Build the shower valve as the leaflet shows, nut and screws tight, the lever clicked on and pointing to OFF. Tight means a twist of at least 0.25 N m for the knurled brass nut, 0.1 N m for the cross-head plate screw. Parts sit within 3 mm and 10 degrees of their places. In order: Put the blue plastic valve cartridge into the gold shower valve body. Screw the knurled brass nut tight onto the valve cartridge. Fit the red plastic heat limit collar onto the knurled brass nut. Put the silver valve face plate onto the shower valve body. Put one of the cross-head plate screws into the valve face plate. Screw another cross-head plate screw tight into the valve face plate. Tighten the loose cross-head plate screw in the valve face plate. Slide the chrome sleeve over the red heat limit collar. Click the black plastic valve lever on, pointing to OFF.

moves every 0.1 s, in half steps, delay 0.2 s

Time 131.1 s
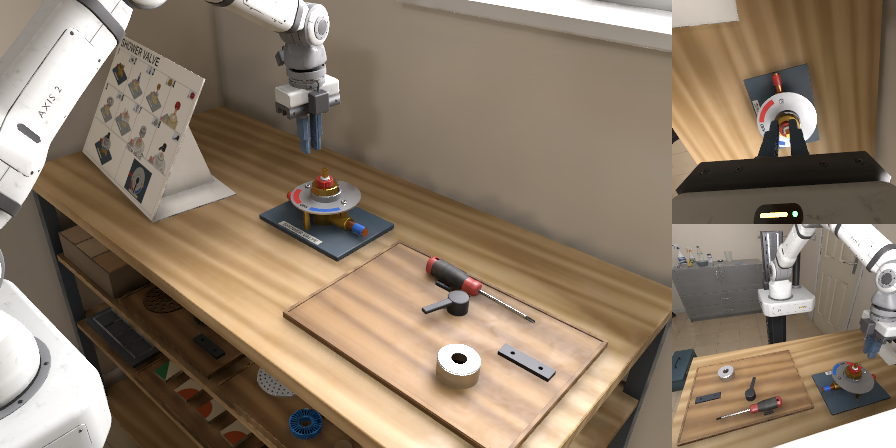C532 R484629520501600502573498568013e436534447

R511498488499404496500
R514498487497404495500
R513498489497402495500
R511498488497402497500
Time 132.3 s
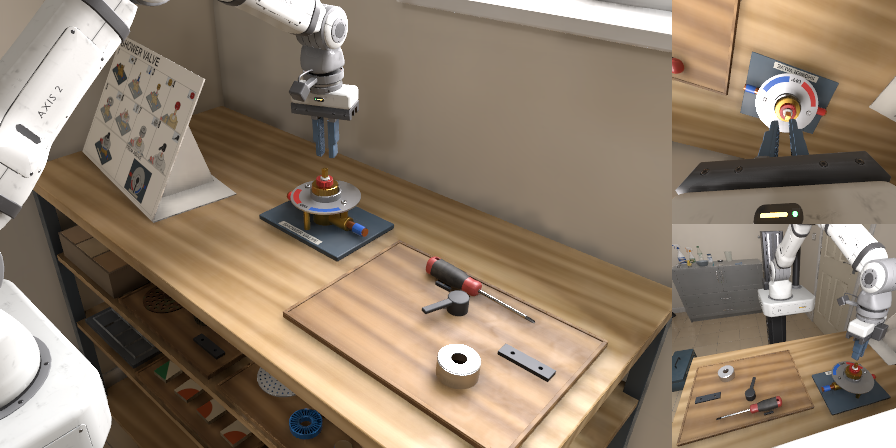C532 R491629513502600502403501526013e439532442

R511502488497404497500
R513504489497404497500
R513506489497404497500
R511506488499404498500
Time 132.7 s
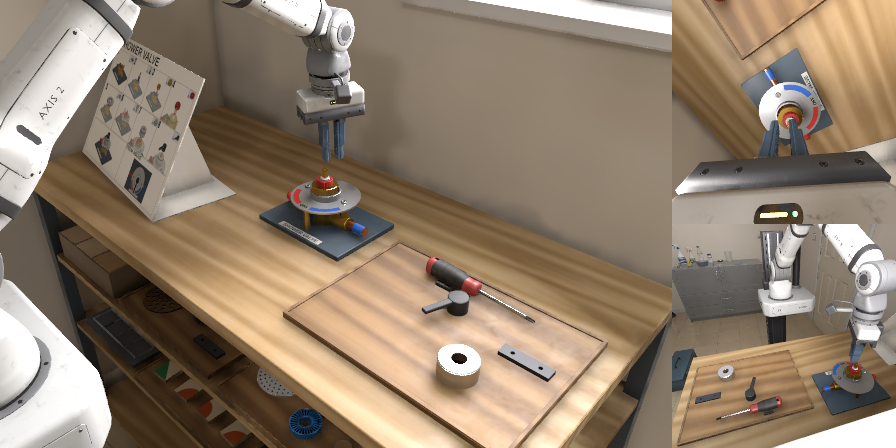C532 R494630510502600502410502456013e441532442

R509506488499402498500
R509506488497402495500
R511508490497404497500
R510510492497408497500
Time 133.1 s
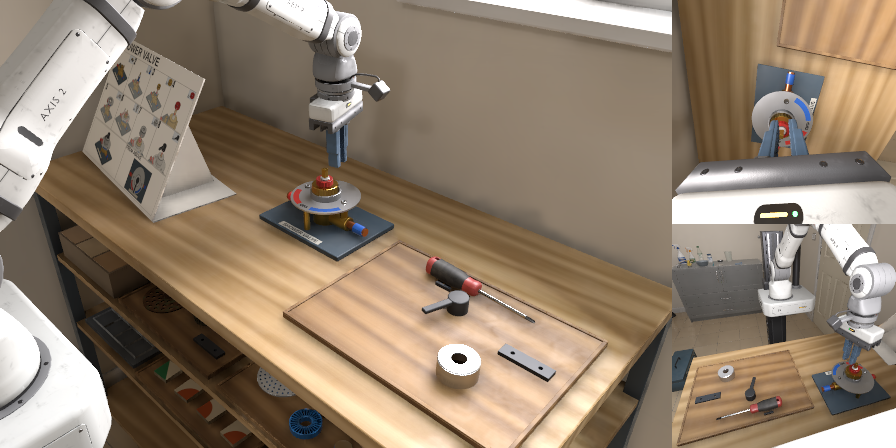C532 R497631508502600502469502405013e442533441

R508512494498414500500
R504514493498422500500
R503520495498434500500
R503530497498448500500
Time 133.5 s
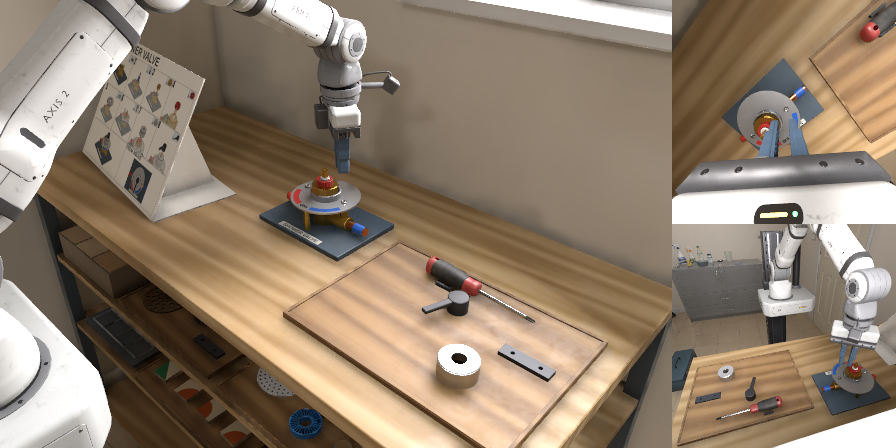C532 R498634506501600501531501405013e444534441

R502540499498472501500
R502544500
R500538500500498500500
R498526500
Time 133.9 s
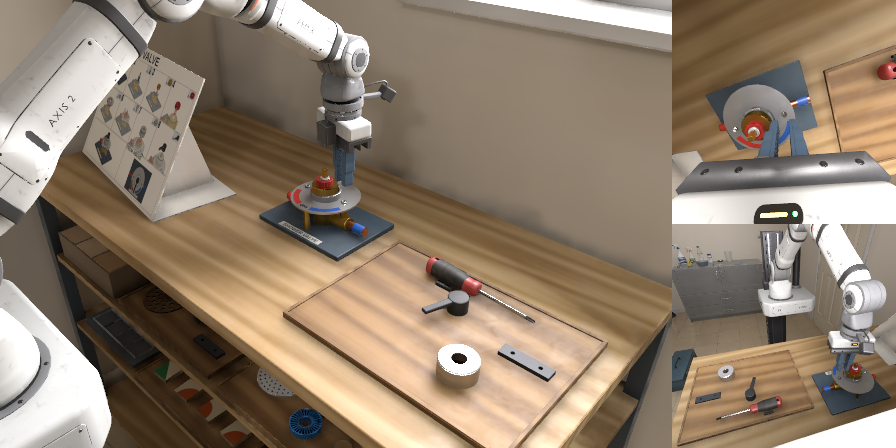C532 R499642506500600500553500415013e446538443

R498512500
R500504500
hold
hold
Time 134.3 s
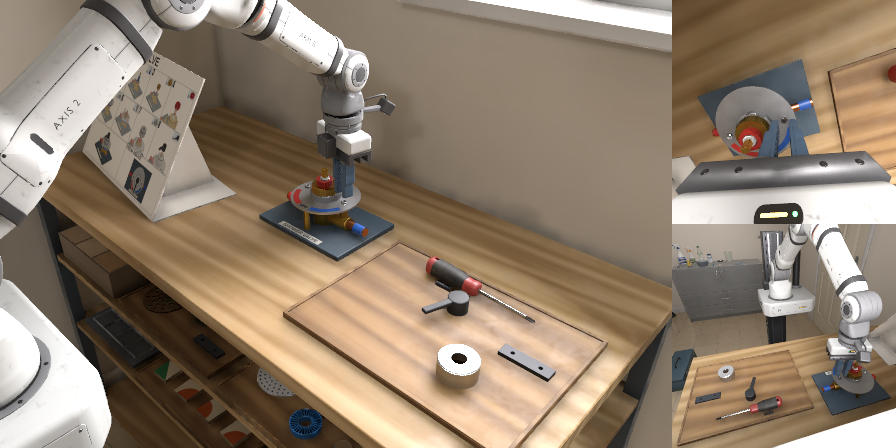C532 R499645506500600500554500416013e447540444

R500500500
R500504500
R500510500
R500516498
R500518500
R500514500
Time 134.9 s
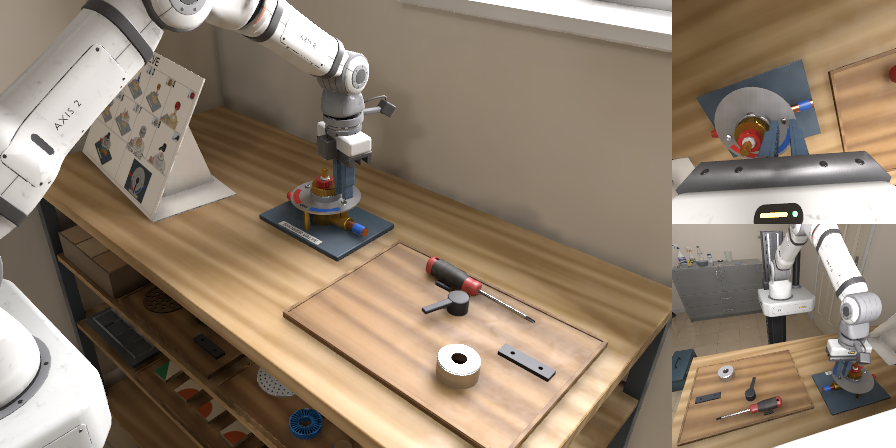C532 R499646506500600500554500416013e447540444

R500510500
R500506500
hold
hold
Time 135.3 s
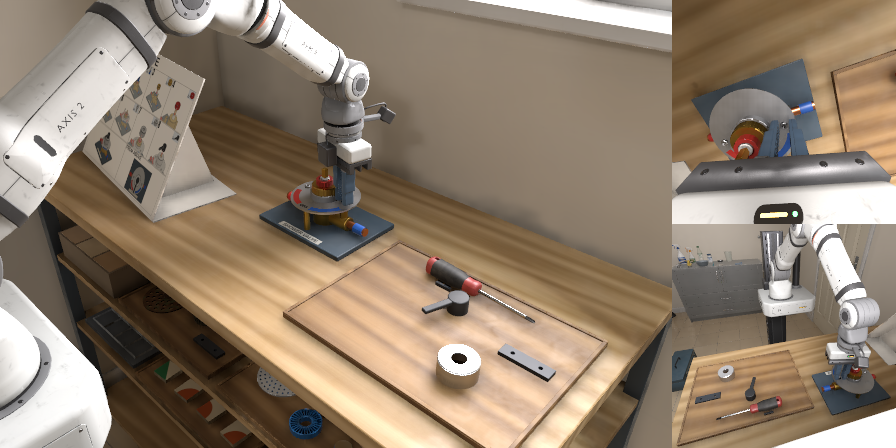C532 R499650506500600500554500416013e448542445

hold
R499500498500500500486
hold
R500500500
hold
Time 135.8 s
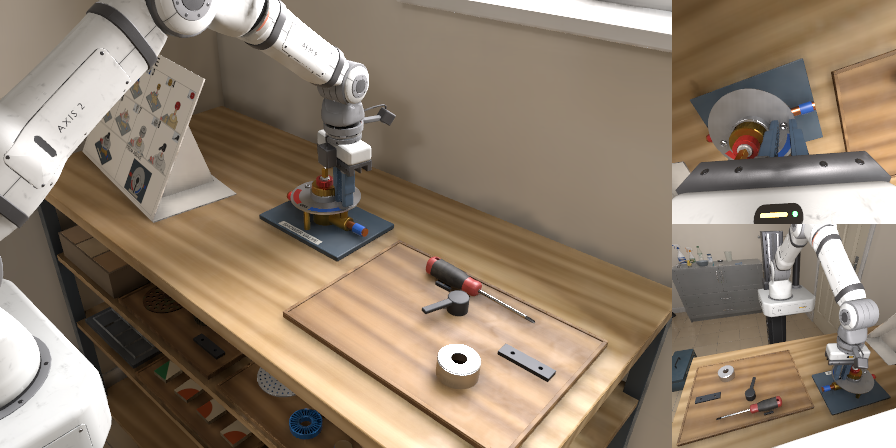C532 R499650506500600500554500416011e448542445

hold
hold
R500498500500518500500
R500498500500546500500
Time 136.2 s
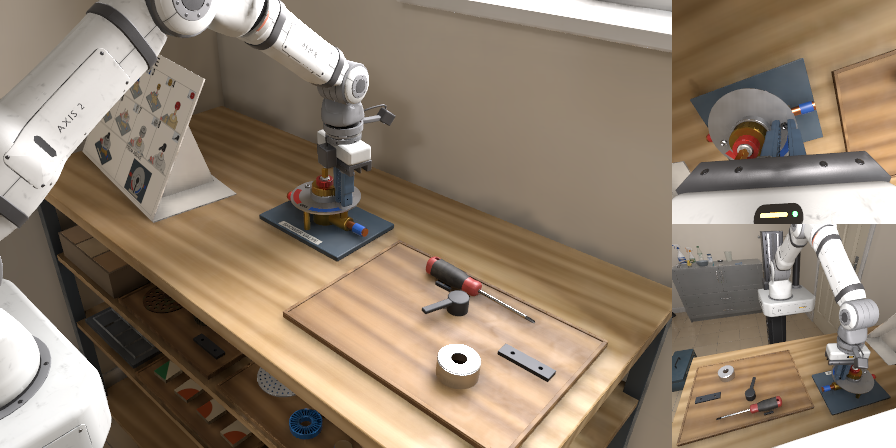C532 R499650506500600500554500416009e448542445

R500498500500576500500
R500498500502600500500
R500500500502612500500
R500500500502616500500
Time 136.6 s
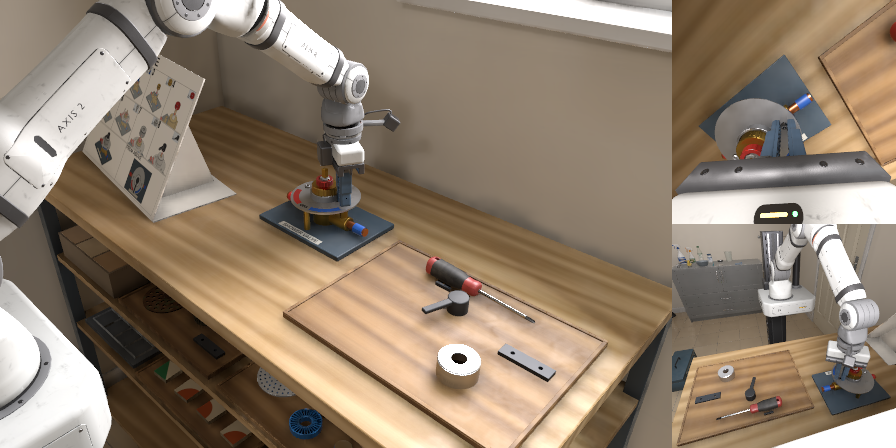C532 R499650506500600500506500400009e448542445

R500500500501618502500
R500500500501618502500
R500498500501618502500
R500500500502618500500
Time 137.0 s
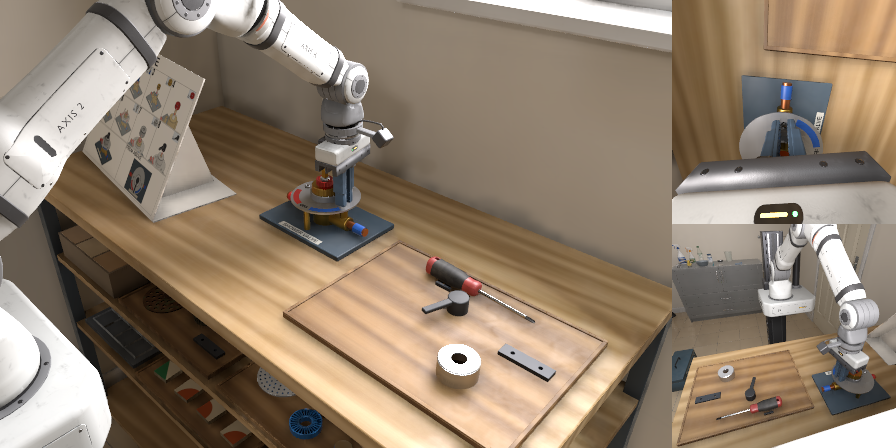C532 R499650506500600500436500423009e448542445

R500500500502618500500
R500500500501618502500
R500500500501618502500
R500500500501618502500
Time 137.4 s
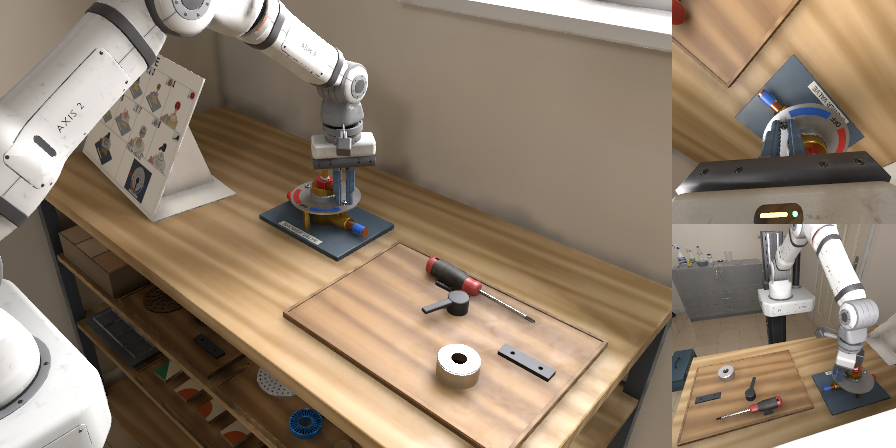C532 R499650506500600500401500510009e447542445

R500498500501616502500
R500500500501616502500
R500500500501618502500
R500498500501618502500
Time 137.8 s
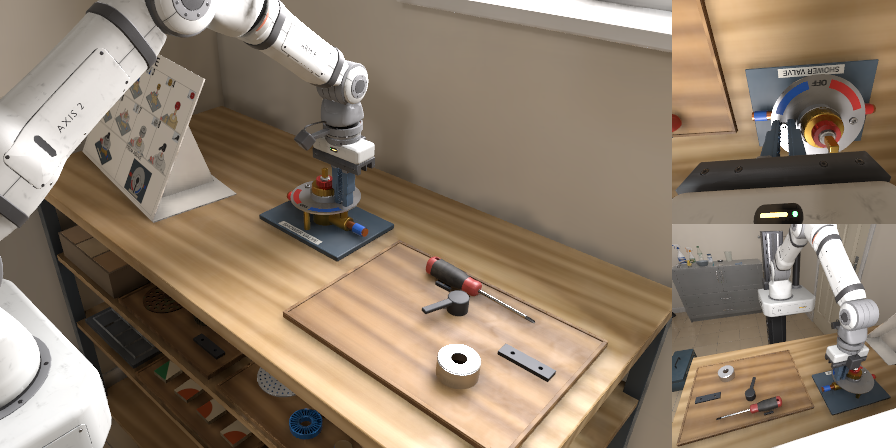C532 R499650506500600500434500575009e447542445

R500498500502618500500
R500498500502618500500
R500498500502618500500
R500500500502618500500
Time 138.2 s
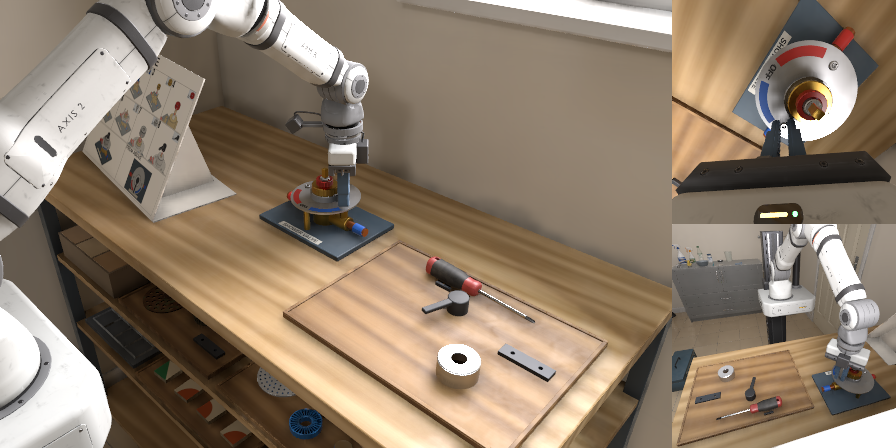C532 R499650506500600500515500599009e448542445

R500500500502618500500
R500498500502618500500
R500498500502618500500
R500498500502618500500
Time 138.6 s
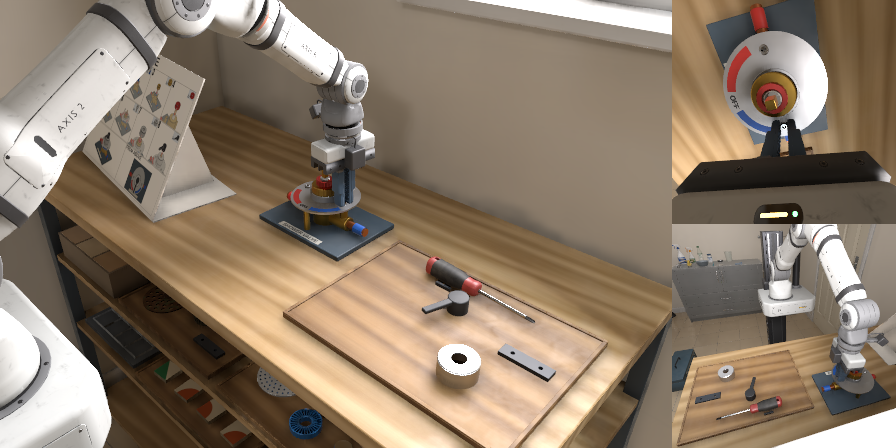C532 R499650506500600499585500553009e448542445

R500498500502606500500
R500498500502584500500
R500498500502556500500
R500498500502526500500
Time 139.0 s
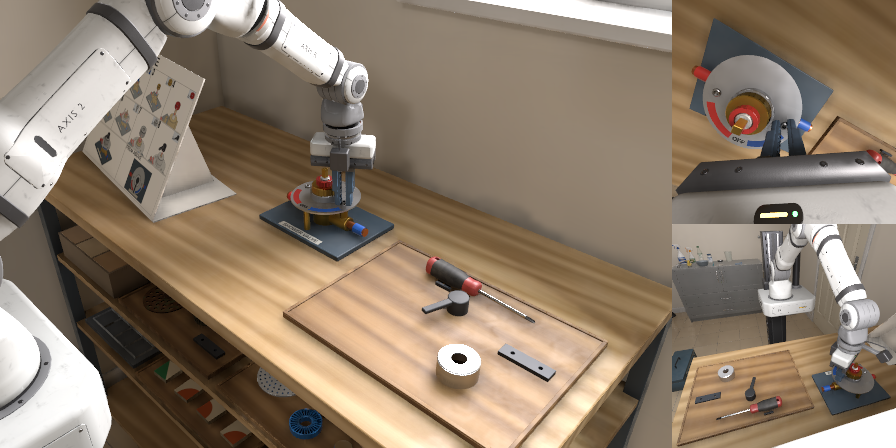C532 R499650506500600499597499476009e447542445

hold
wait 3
R502498500
hold
hold
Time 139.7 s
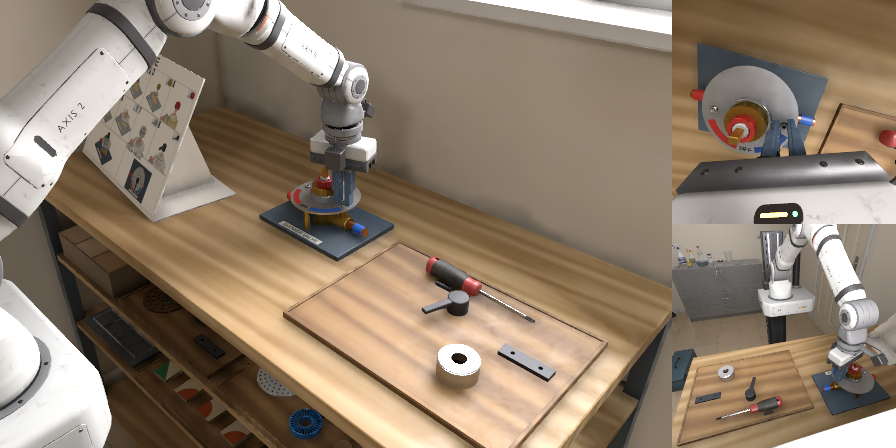C532 R499650506500600500591500459009e448542445

R500500500
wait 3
R500498500500500500510
R502498500500494500504
R502496500500468500500
R500498498500440500500
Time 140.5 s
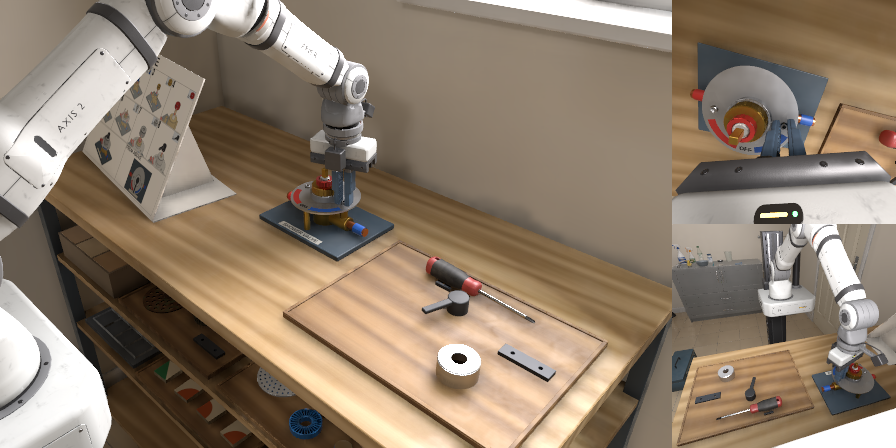C532 R499650506500600500591500459010e448542445

R498498500499412498500
R500500500499394498500
R500500500498384500500
R500500498500382500500
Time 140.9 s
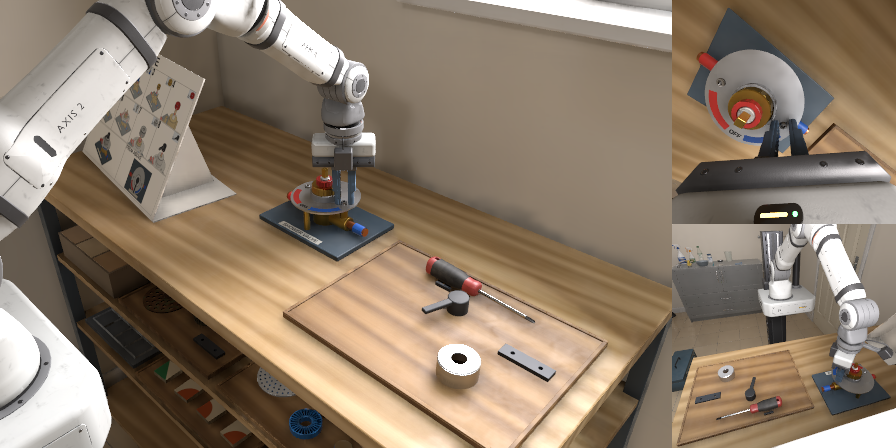C532 R499650506501600500600499508013e448542445

R500498500500382500500
R500498500499382498500
R500500500499382498500
R500500500499382498500
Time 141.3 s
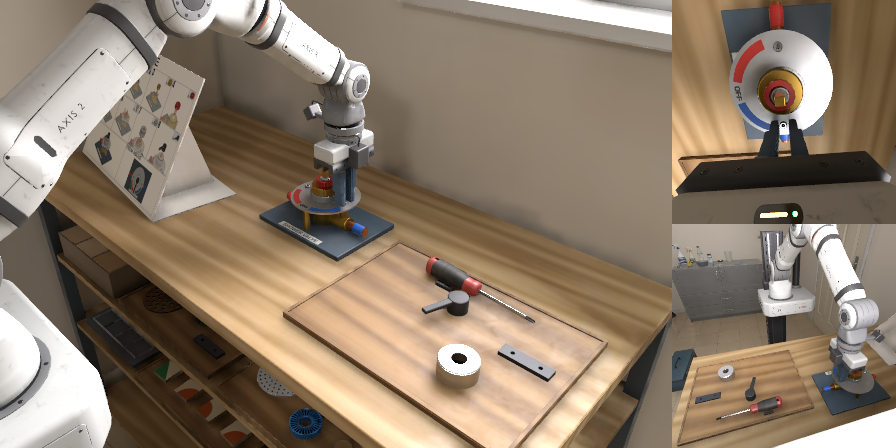C532 R499650506500600500559500581013e448542445

R500500500498382500500
R498500500498380500500
R498500500500380500500
R500498500500382498500
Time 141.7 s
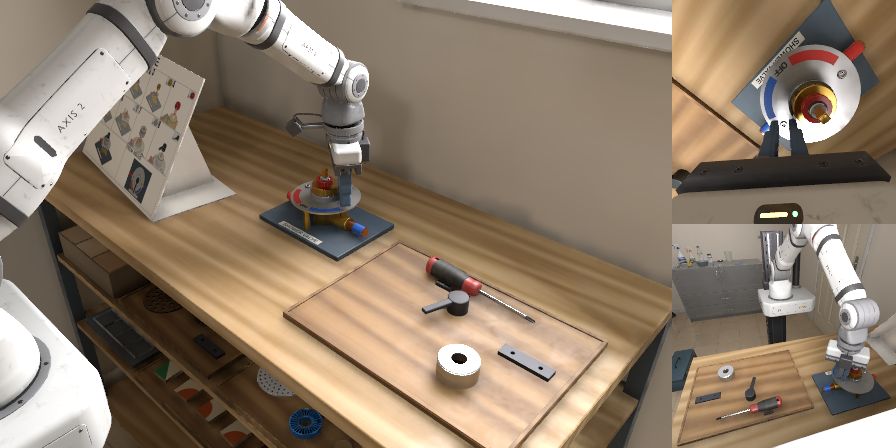C532 R499650506500600500476500597013e448542445

R500498498499382498500
R500498500499382498500
R500500500498382500500
R500500500498382500500
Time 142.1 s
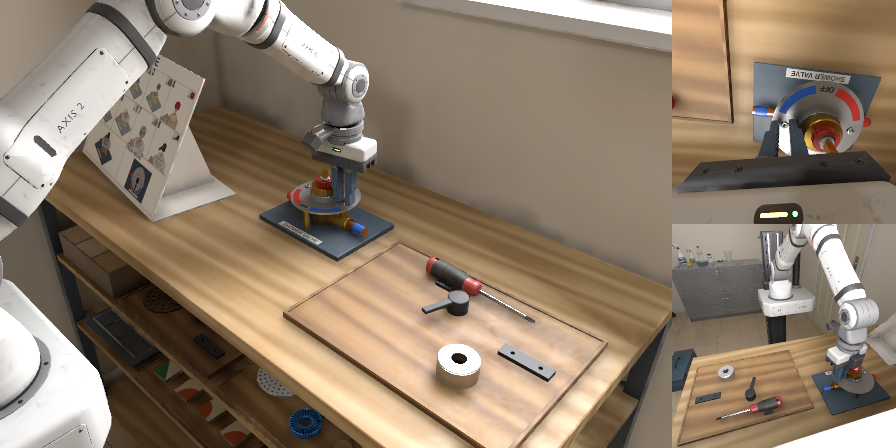C532 R499650506500600500410500544013e448542445

R500500500499382498500
R500498500500382498500
R500498500500382498500
R500500498499382498500
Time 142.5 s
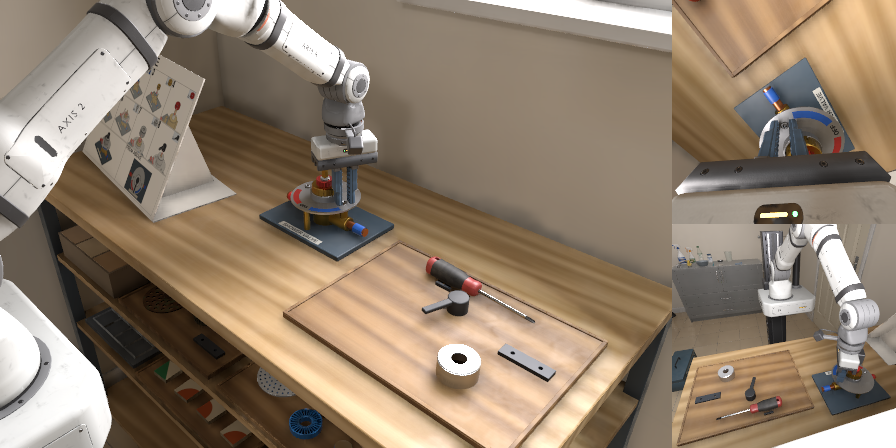C532 R499650506500600500408500460013e448542445

R500500500499382498500
R498498500498382500500
R498498500498382500500
R500500500499386498500
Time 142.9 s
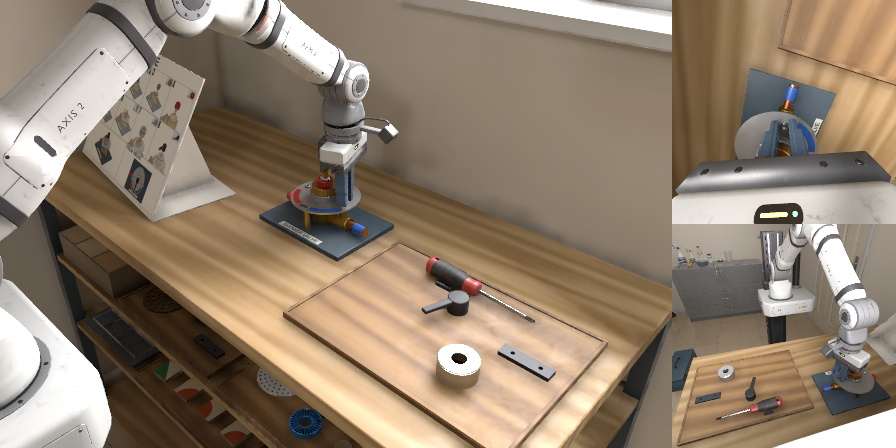C532 R499650506500600500471500404013e448542445

R500500500500402498500
R500500500500426500500
R500498498500460500500
R500500500
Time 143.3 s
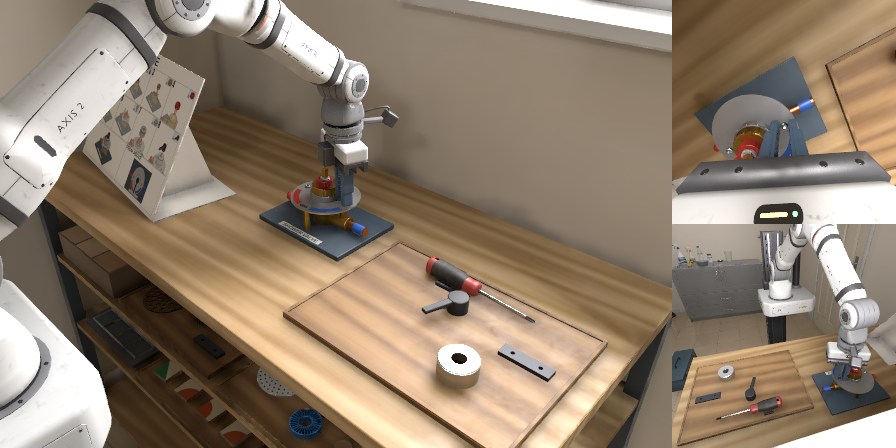C532 R499650506500600500546500411013e448542445

hold
R500500500500500500500
hold
hold
R500498500500500500487
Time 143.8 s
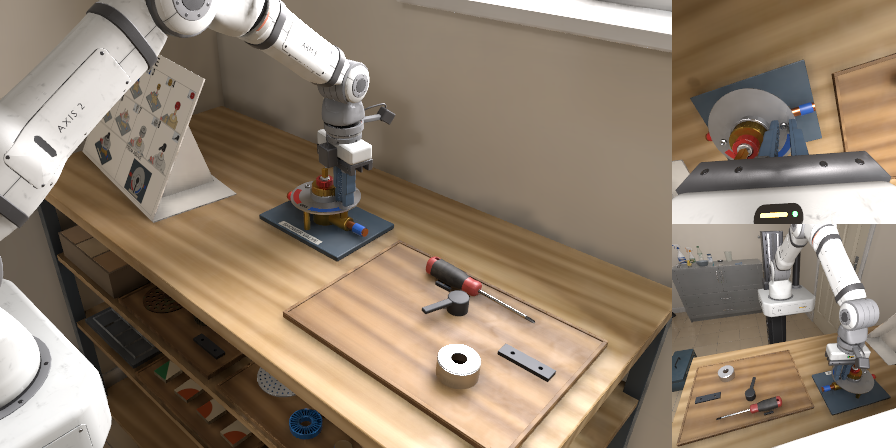C532 R499650506500600500556500417013e448542445

hold
hold
R500500498
R500500498500506500500
R500502498500532500500
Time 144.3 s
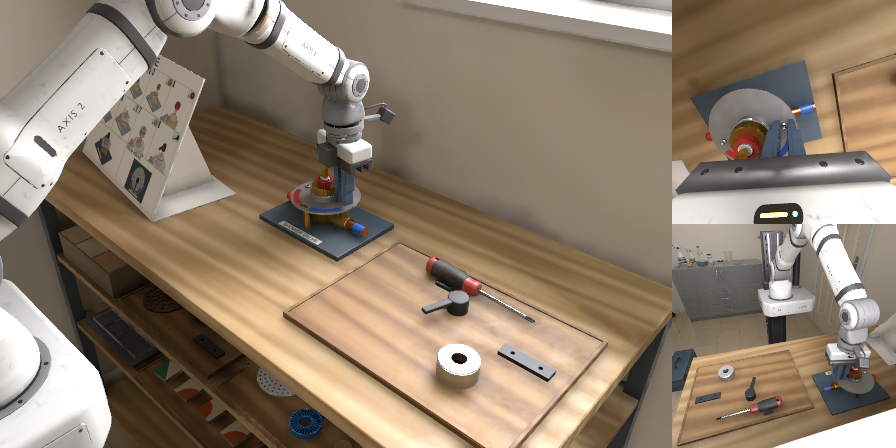C532 R499650506500600500556500417009e448542445

R500502498500560500500
R500502498500588500500
R500502498501608502500
R500502500501616502500
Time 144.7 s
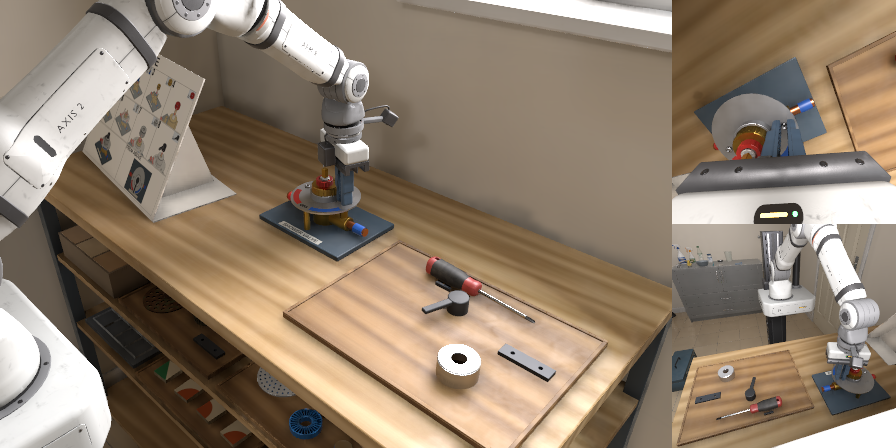C532 R499650506500600500536500407009e448542445

R500502500501618502500
R500502500500618500500
R500502502502618500500
R500502502502618500500
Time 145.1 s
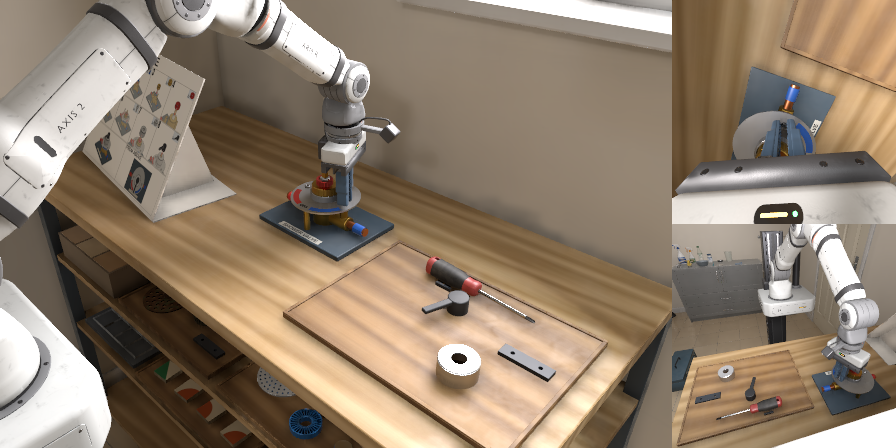C532 R499650506500600500456500410009e448542445

R500502502501620502500
R501502502501618502500
R501502502502618500500
R501502502502618500500
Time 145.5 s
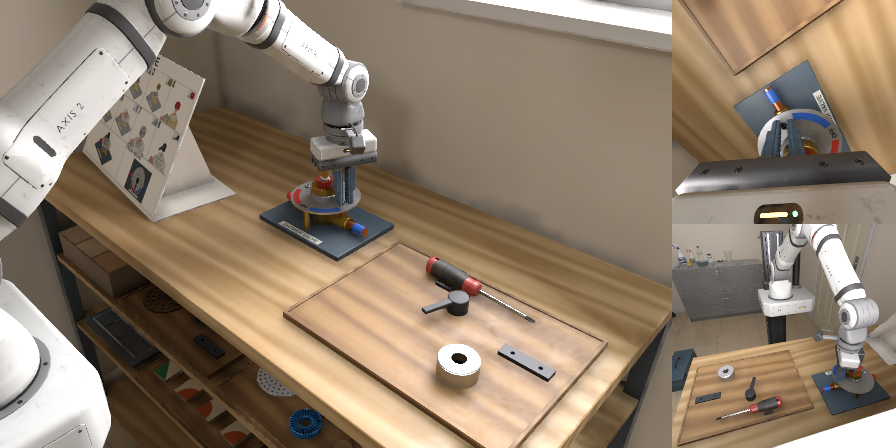C532 R499650505500600500403500476008e448542445

R501502502502618500500
R503502503502618500500
R503502503502618500500
R504502501502618500500
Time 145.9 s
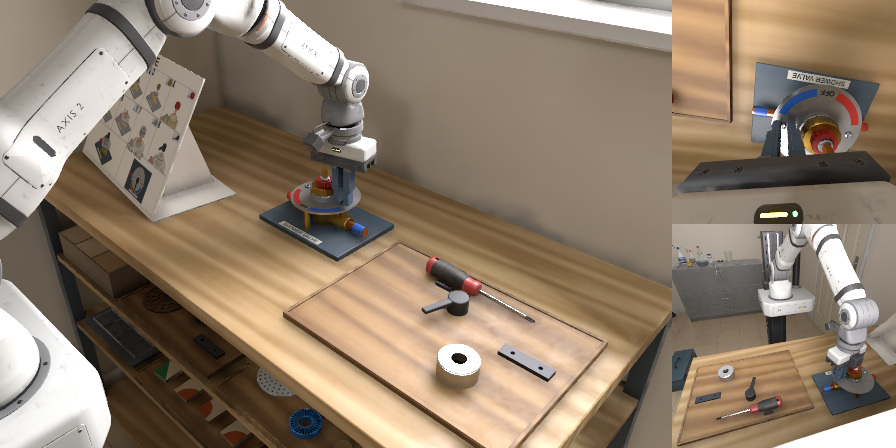C532 R499650505500600500419500558009e448542445

R506502501502620500500
R506502501502620500500
R504502499502618500500
R504502499500618500500
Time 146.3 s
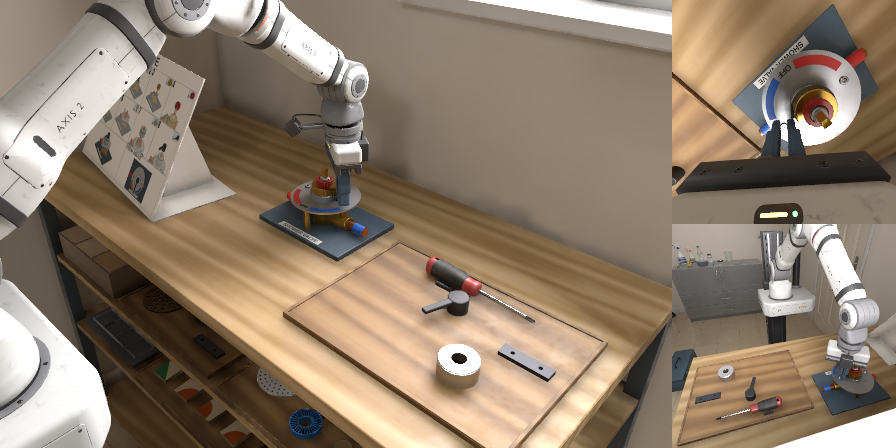C532 R498650506499600500503500600009e448542445

R504502499500618500500
R504502499500618500500
R505502497500618500500
R503502497500618500500
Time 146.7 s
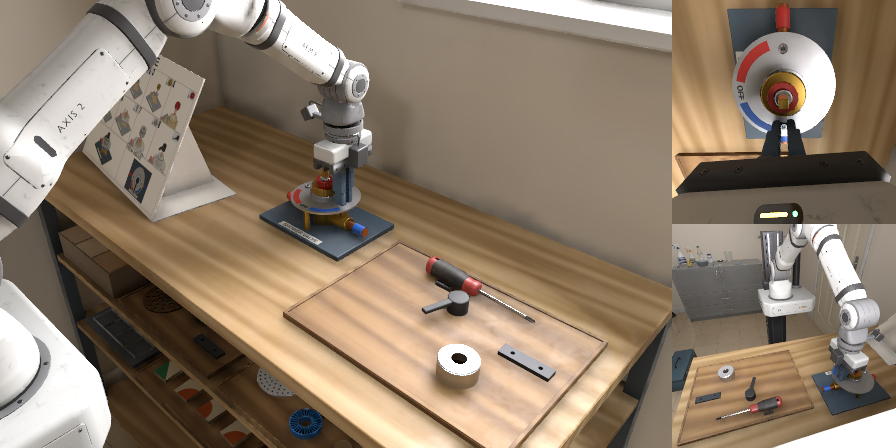C532 R499650506499600500571501570009e448542445

R503502497500614500500
R503502497500596500500
R500502498500574500500
R500502498500542500500
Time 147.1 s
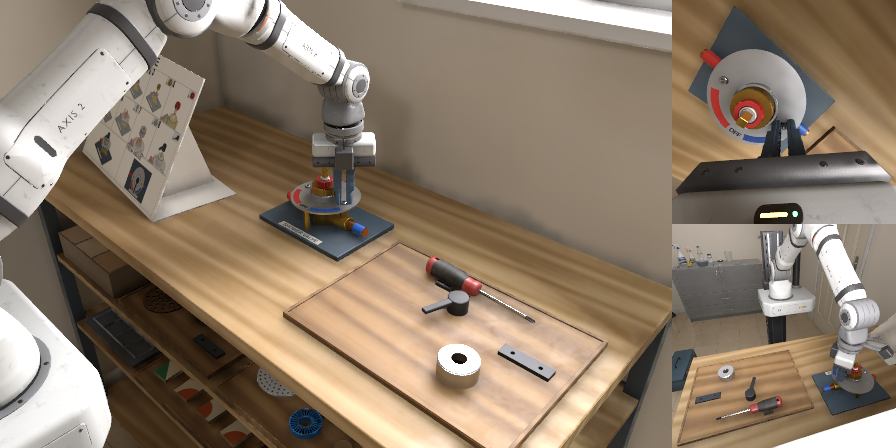C532 R499650506500600500600500492008e448542445

hold
hold
hold
R500502498500498500510
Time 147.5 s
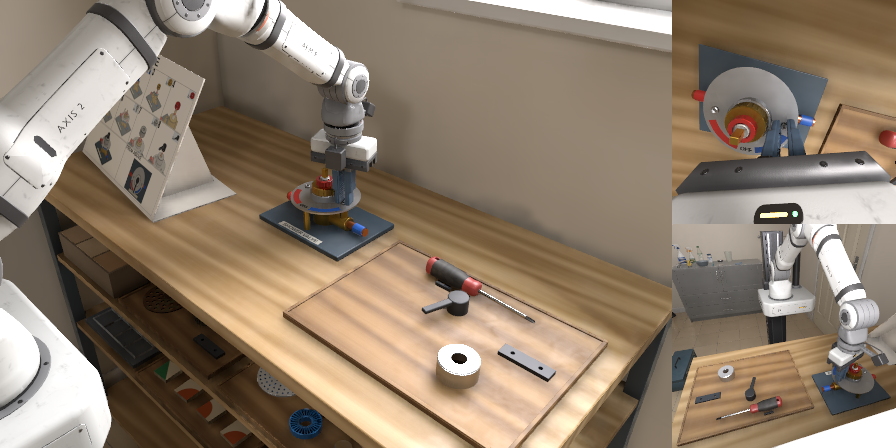C532 R499650506500600500591500458009e448542445

R500502498500492500505
R500502498498468500500
R500500498499440498500
R500500500499410498500
R500498500500392500500
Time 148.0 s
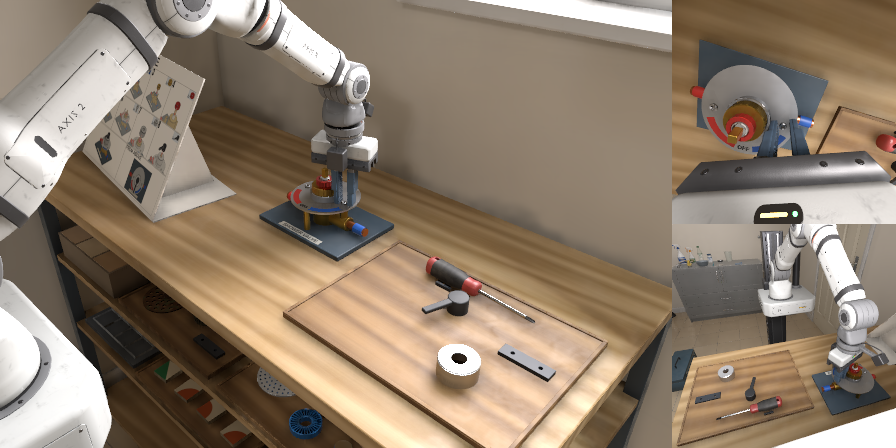C532 R499650506500600500596500473014e448542445

R500500500498384500500
R500498500499382498500
R500498500500382498500
R500498500500382500500
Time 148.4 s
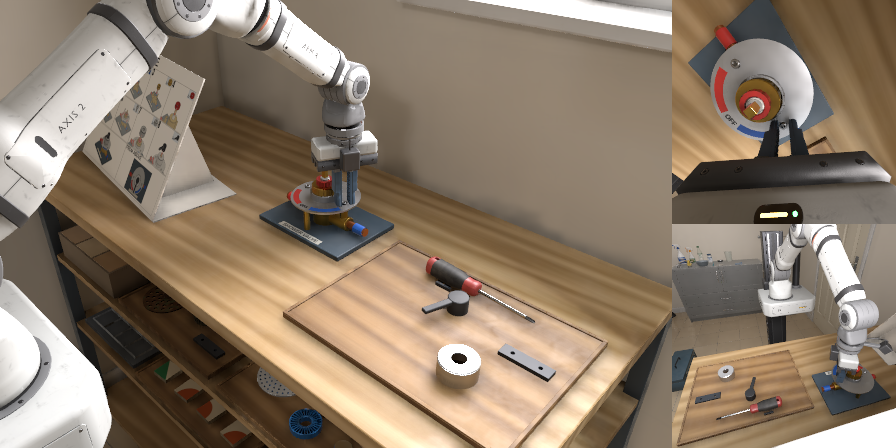C532 R499650506500600500592500539014e448542445

R500500500498382500500
R498500500499382498500
R498500500499382498500
R500498498498382500500
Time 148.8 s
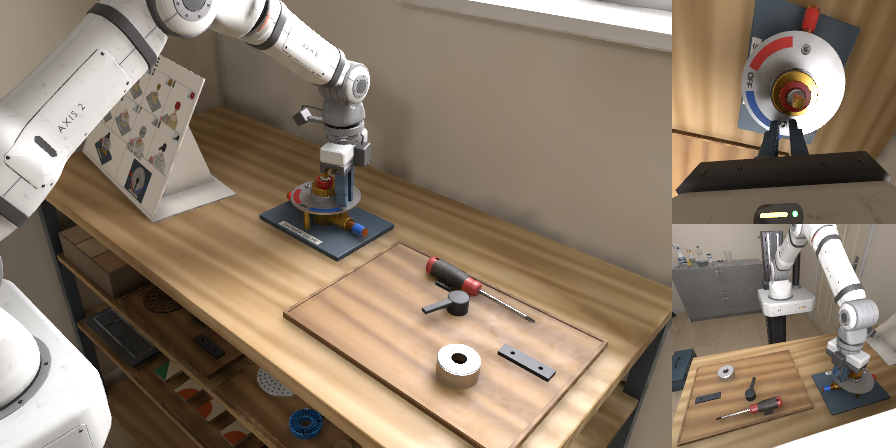C532 R499650506500600500529500596014e448542445

R500500500498382500500
R500500500500382498500
R500500500500380498500
R500498498499380498500
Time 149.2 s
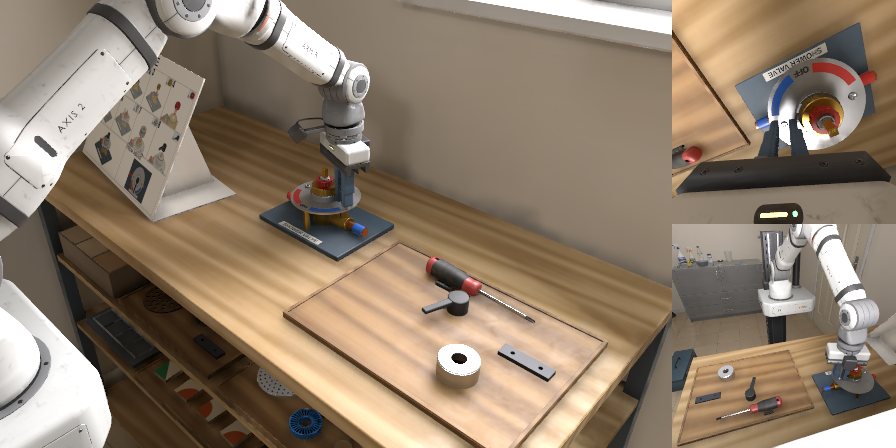C532 R499650506500600500446500584014e448542445

R500500500499382498500
R500500500498382500500
R498500500498382500500
R500500500499382498500
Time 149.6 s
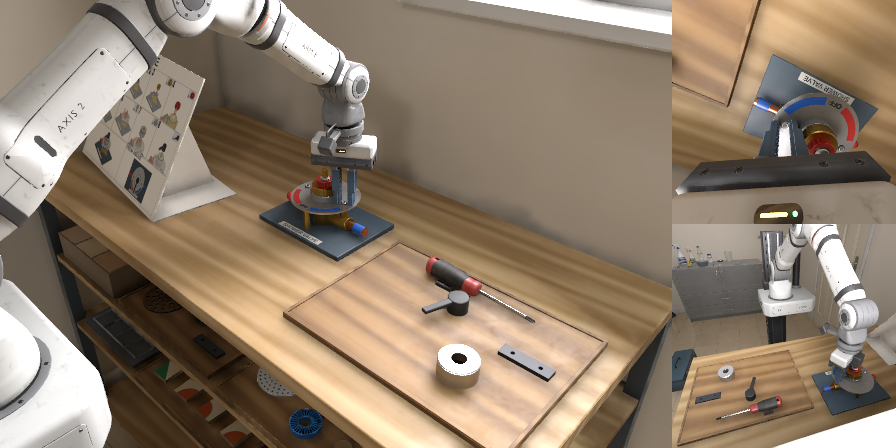C532 R499650506500600500401500513014e448542445

R500498500499382498500
R500498500499382498500
R500500500500382498500
R500500500500382500500
